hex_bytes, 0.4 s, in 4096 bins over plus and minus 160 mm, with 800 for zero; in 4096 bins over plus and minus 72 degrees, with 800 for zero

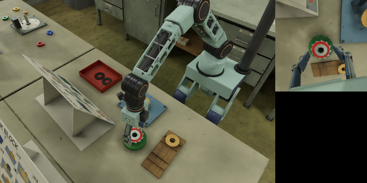R -8 762 460, 0 100 0, 54 1 84, 89. Base. Camera 835, 0 74 67, 100 0 0

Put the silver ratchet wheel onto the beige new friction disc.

7FE7FF8448008008005AE800800800
